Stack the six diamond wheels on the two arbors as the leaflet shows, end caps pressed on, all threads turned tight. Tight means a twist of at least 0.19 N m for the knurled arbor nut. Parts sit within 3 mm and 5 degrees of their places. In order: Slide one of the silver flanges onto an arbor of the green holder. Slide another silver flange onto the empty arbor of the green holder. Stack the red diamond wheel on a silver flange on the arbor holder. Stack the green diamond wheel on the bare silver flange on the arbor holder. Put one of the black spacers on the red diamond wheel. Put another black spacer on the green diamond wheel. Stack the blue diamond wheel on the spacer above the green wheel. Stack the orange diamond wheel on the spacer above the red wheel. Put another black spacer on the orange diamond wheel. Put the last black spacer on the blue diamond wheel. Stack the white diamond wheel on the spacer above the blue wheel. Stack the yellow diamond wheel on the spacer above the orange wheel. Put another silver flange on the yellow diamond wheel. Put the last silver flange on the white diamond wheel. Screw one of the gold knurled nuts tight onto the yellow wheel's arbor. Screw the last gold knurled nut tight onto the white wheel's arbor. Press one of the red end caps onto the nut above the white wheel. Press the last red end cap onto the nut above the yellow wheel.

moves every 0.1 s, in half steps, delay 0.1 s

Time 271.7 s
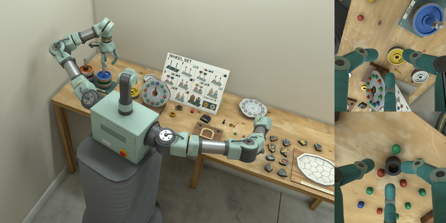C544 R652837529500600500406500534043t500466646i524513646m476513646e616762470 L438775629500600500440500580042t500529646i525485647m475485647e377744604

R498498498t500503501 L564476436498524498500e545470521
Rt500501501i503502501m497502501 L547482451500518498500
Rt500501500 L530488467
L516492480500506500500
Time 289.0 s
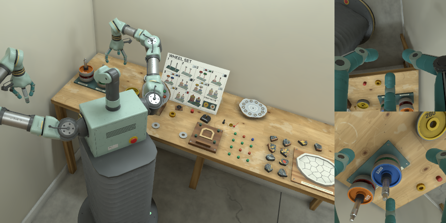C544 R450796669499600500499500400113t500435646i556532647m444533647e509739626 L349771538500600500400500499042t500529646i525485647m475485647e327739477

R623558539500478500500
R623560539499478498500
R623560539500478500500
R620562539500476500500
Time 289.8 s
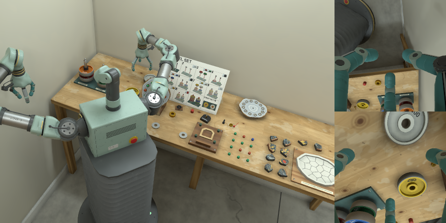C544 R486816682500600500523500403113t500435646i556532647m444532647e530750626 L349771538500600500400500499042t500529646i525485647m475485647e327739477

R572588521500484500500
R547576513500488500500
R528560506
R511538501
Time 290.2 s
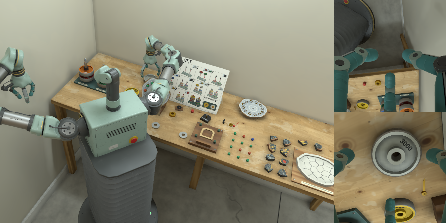C544 R499831686500600500533500405113t500435646i556532647m444532647e534758626 L349771538500600500400500499042t500529646i525485647m475485647e327739477

R504522499502498499500
hold
R500502497
hold
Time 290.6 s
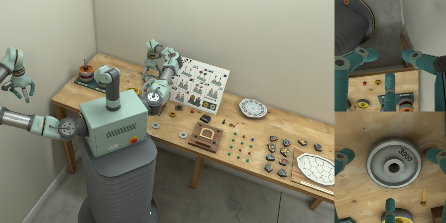C544 R501836687500600500534500406113t500435646i556532647m444532647e534761626 L349771538500600500400500499042t500529646i525485647m475485647e327739477

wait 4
R499494496
R497494497
hold
hold
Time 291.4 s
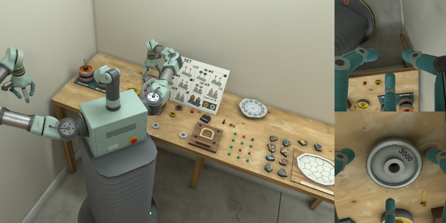C544 R500836686500600500534500406113t500435646i556532647m444532647e535761626 L349771538500600500400500499042t500529646i525485647m475485647e327739477

hold
hold
R506506492
R510514487
R511522485
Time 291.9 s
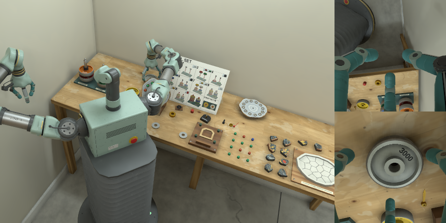C544 R500836686500600500534500406113t500435646i556532647m444532647e534761626 L349771538500600500400500499042t500529646i525485647m475485647e327739477

R508526491
R505526493
R503524497
R500516497
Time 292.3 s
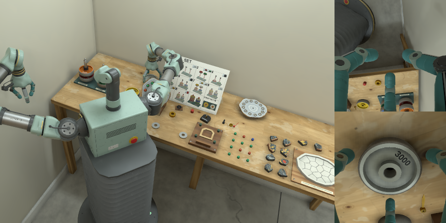C544 R502841685500600500535500406113t500435646i556532647m444532647e536763626 L349771538500600500400500499042t500529646i525485647m475485647e327739477

hold
hold
R500498497501500502500t500505500i496498500m503498500
Rt500513500i489494500m510494500
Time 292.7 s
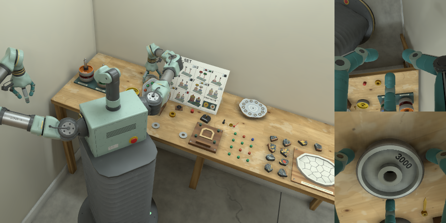C544 R502843685500600500534500406113t500435646i556532647m444532647e536765626 L349771538500600500400500499042t500529646i525485647m475485647e327739477

Rt500512500m510494500
Rt500508500i490494500m510494500
Rt500493500i499499500m501500500
Rt500500501i490494500m509495500
Rt500510500i481489498m518490498
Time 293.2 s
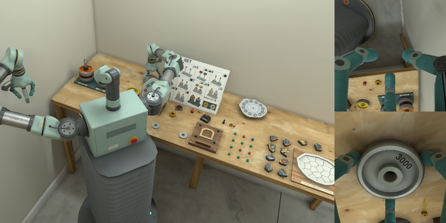C544 R502843685500600500534500406097t500442647i549528646m451528647e536765626 L349771538500600500400500499042t500529646i525485647m475485647e327739477

Rt500517499i475486496m525486496
hold
hold
Ri476488496
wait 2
R502482496
R500466497
R495446494
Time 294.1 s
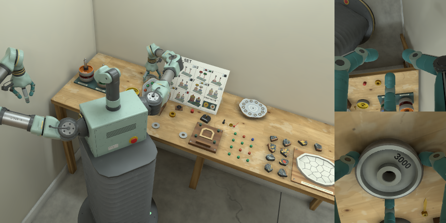C544 R502843685500600500534500406093t500444647i547526646m453526646e536765626 L349771538500600500400500499042t500529646i525485647m475485647e327739477

R487430490500498500500
R467412478500496500500
R448402468m525489496
R426400457500494500500
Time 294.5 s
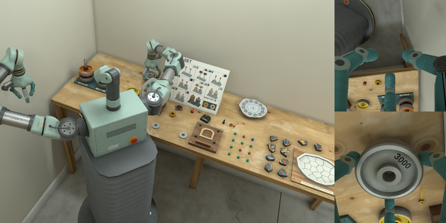C544 R499831684500600500535501407093t500444647i547526646m453526646e537757625 L349771538500600500400500499042t500529646i525485647m475485647e327739477

R414404449500494500500
R405412444500492500500 L500498497
R401418442500492500500
R396420440500492500500
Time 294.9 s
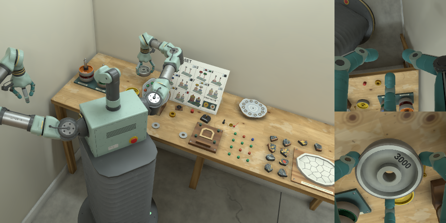C544 R487818677500600501538501408093t500444647i547526646m453526646e535751625 L349771538500600500400500499042t500529646i525485647m475485647e327739477

R396422440498494501500
R398424439498494501500
R396426440498492501500i475489496
R395428439500492500500e422452499
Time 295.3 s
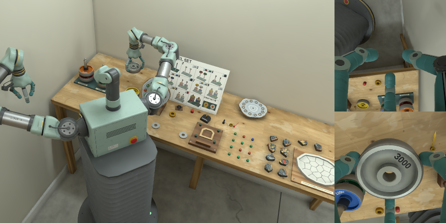C544 R470806668499600500542500409093t500444647i547526646m453526646e527744625 L349771538500600500400500499042t500529646i525485647m475485647e327739477

R394432437500492500500e417450496
R391436437500492500500e411458496
R390444435500492500500e410466494
R395454439e408472492
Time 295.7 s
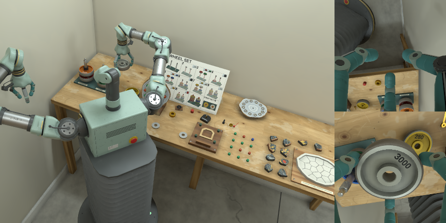C544 R452795658500600500546500411093t500444647i547526646m453526646e515736625 L349771538500600500400500499042t500529646i525485647m475485647e327739477

R403466442500494500500e413480491
R423478454
R442486465500496500500
R465492477
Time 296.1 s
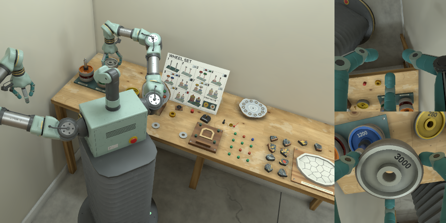C544 R436789649500600500549500413093t500444647i547526646m453526646e502732623 L348771538500600500400500499042t500529646i525485647m475485647e327739477

R481494487
R494496492
hold
hold
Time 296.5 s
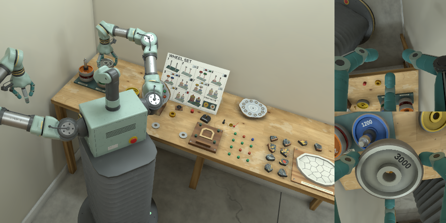C544 R431789646500600500550500413093t500444647i547526646m453526646e498731623 L348771538500600500400500499042t500529646i525485647m475485647e327739477

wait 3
R504496499i474490496m526490496
R506496501
hold
hold
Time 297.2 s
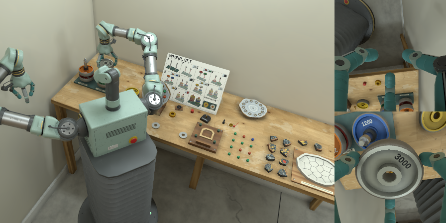C544 R431789646500600500550500413093t500444647i547527646m453527646e498731623 L348771538500600500400500499042t500529646i525485647m475485647e327739477

hold
hold
R497502513
R490508526
R482514541
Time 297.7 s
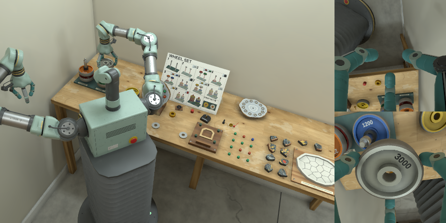C544 R430789647500600500550500413093t500444647i547527646m453527646e498731623 L348771538500600500400500499042t500529646i525485647m475485647e327739477

R477516550
R475518554
R478518552
R484522537
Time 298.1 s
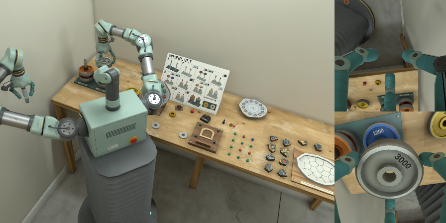C544 R426792655500600500550500413093t500444647i547527646m453527646e491734623 L348771538500600500400500499042t500529646i525485647m475485647e327739477

R491526523
R498528510
R503530503
R504524499
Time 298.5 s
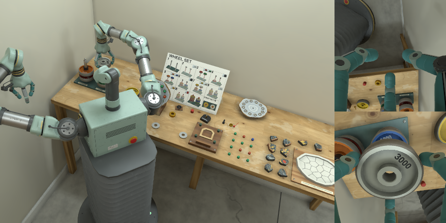C544 R424797660500600500550500413093t500444647i547527646m453527646e485738623 L348771538500600500400500499042t500529646i525485647m475485647e327739477

R504520499
R503512497
hold
hold
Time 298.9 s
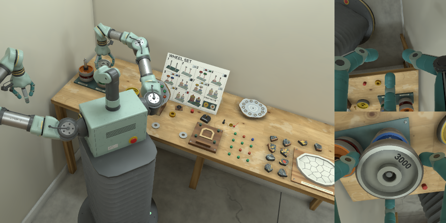C544 R424801660500600500550500413093t500444647i547527646m453527646e486740624 L348771538500600500400500499042t500529646i525485647m475485647e327739477

hold
R503512497
R503530497
R503548497
R503556497
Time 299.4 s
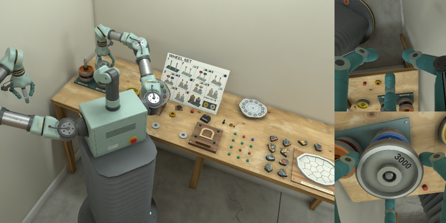C544 R424803660500600500550500413093t500444647i547527646m453527646e486742625 L348771538500600500400500499042t500529646i525485647m475485647e327739477

R503550497i474490496m526491496
R503536497t500511500i480492498m520492498
R504520499t500504500i493497500m507498500
Rt500499500i501500500m499500500
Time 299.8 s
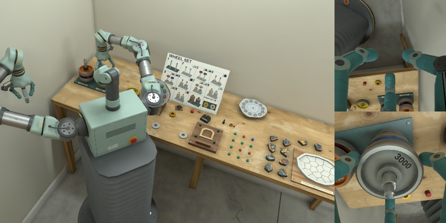C544 R424812660500600500550500413093t500444647i547527646m453527646e487747626 L348771538500600500400500499042t500529646i525485647m475485647e327739477

Rt500498500i502501500m498501500
Rt500497500i502501500m497501500
Rt500496500i503502500m497502500
Rt500494500i506504500m495504500
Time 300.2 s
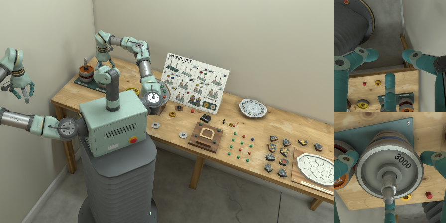C544 R424813660500600500550500413099t500441647i549528647m450528647e487747626 L348771538500600500400500499042t500529646i525485647m475485647e327739477

R503498497t500496500
Ri503502500m497502500
Ri501501500
hold
hold
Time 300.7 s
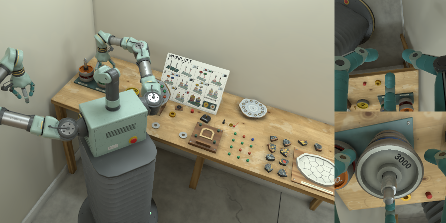C544 R424813660500600500550500413109t500437647i554531647m446531647e487747626 L348771538500600500400500499042t500529646i525485647m475485647e327739477

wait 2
R504478499 L507494521500496500500t500508501i507496500m492496500
R503454497 L510490544500492500500t500517501i515492500m485492500
R506424498 L512486578500486500500t500524500i521488499m479488499
R511408494 L515482604501482502500t500526499i524486499m476486499
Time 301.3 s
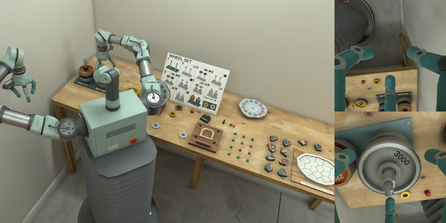C544 R424809660500600500550500413109t500437647i554531647m446531647e487746626 L349771542500600500400500497062t500540647i533481647m466481647e327738479

R530412483 L518480620501478502500t500521499i519489499m481489499
R554424468498504501500 L519480621501478502500m488493500
R586438453498506501500 L517484603501480502500i506497500
R607446441498508501500 L515486578501486502500
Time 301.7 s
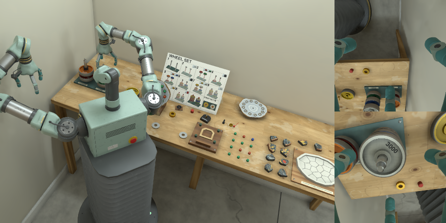C544 R429796657500600500549500413109t500437647i554531647m446531647e491738624 L351768561500600500401500485111t500564646i555469646m445468647e329733496

R619450433500508500500 L511490548500490500500
R621452429500508500500 L506492526
R622452428500508500500 L503496510
R621454429499508498500
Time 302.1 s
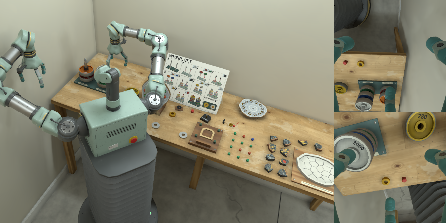C544 R448788647499600501545501411109t500437647i554531647m446531647e512731623 L352767569500600499402500479114t500565646i557468647m444468647e332731506

R622454431499508498500
R622454431497510500500
R623454430497510500500
R622454431497510500500
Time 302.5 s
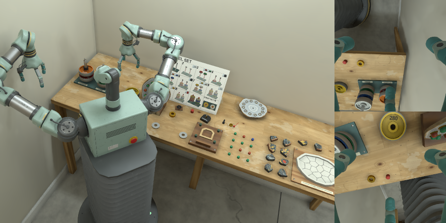C544 R467780636499600501541501409110t500437647i554531647m446531647e533729618 L352767570500600499402500479114t500565646i557468647m444468647e332731507

R616456433499508498500
R607460438499506498500
R586466447499506498500
R564474461
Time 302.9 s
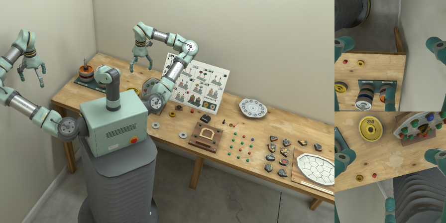C544 R486774625499600500536501407110t500437647i554531647m446531647e552729610 L353767570500600499402500479114t500565646i557468647m444468647e332731507

R541482474
R524488485
hold
hold
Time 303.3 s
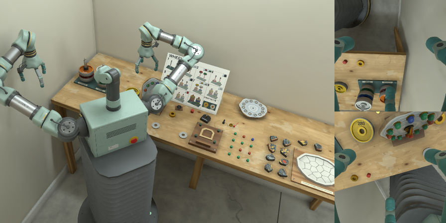C544 R493771621499600500535500406110t500437647i554531647m446531647e559731605 L352767570500600499402500479114t500565646i557468647m444468647e332731507

R502496496
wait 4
R497498497
hold
hold
